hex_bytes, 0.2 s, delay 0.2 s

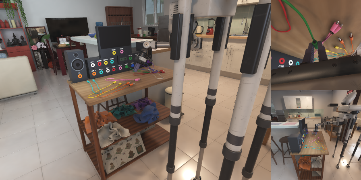R -17 342 1230, -48 85 -21, 40 0 -92, 13. Base. Camera 1209, -2 39 92, 100 5 0

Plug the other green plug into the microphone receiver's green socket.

80870275C9047F897DFF5800800800
